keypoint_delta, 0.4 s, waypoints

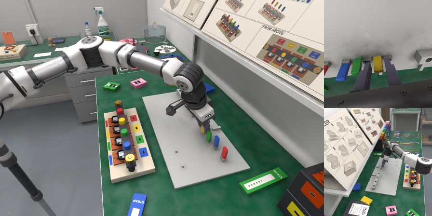R 139 460 513, 32 94 15, -41 0 91, 29. Base. Camera 506, -1 59 80, 100 2 0

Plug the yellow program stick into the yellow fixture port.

R500500500493501516508501484
